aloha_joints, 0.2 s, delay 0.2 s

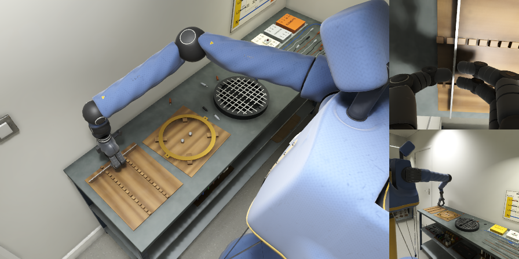R joints 90 -8 -119 64 -63 12 -12, 813 224 39, 0 0 -100, -100 4 0, 8, tips 0 -16 159, 15 14 160, -15 15 160. Torso joints 794. Camera 45 555 1233, 40 -47 -79, -76 -65 0
[1.564, -0.146, -2.077, 1.122, -1.104, 0.201, -0.214, 0.05, 0.000, -0.016, 0.159, 0.015, 0.014, 0.160, -0.015, 0.015, 0.160, 0.794]

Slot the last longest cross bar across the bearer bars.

[1.550, -0.149, -2.084, 1.109, -1.095, 0.194, -0.220, 0.05, 0.000, -0.016, 0.159, 0.015, 0.015, 0.160, -0.015, 0.016, 0.160, 0.794]
